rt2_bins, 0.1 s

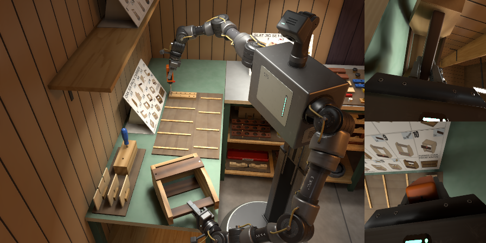R 314 -804 191, 30 -11 -95, -32 -95 1, 42. L 528 75 76, 27 -96 0, 0 0 100, 19. Base. Camera 822 851 1264, -25 -72 -65, -93 36 -3

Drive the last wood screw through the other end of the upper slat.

0 128 128 130 128 128 128 182 128 128 128 128 128 128 255 128 128 128
